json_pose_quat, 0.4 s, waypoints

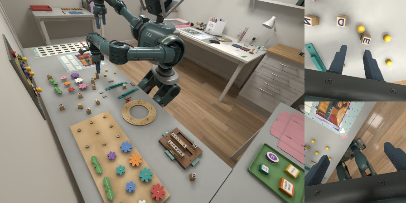R 331 -331 282, 0 -1 -100, -51 -86 1, 110. L 426 -39 77, 0 1 -100, -23 -97 -1, 34. Base. Camera 517 865 598, -40 -64 -66, -90 42 13
{"right": {"position": [0.331, -0.331, 0.282], "rotation": [0.003, 0.965, -0.263, -0.001], "gripper": 0.110}, "left": {"position": [0.426, -0.039, 0.077], "rotation": [0.004, -0.993, 0.114, -0.002], "gripper": 0.034}, "base": [0.000, 0.000, 0.000]}

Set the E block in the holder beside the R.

{"left": {"position": [0.437, -0.064, 0.060], "rotation": [0.004, -0.991, 0.133, -0.005]}}
